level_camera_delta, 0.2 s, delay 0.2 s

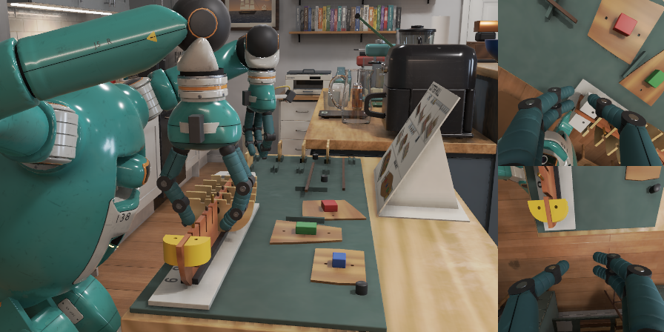R -53 218 660, 2 100 0, 99 -2 -16, 34, tips 0 -26 145, 12 25 146, -12 25 147. L 24 242 1186, -2 100 4, 39 4 -92, 19, tips 0 18 145, 12 -18 147, -12 -18 147. Base. Camera 384, 0 23 97, 100 0 0

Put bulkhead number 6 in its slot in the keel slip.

R500500500500500500499t500500500i500501500m500500500 L543507587501476500501t500501500i500501500m500499500 B500500500
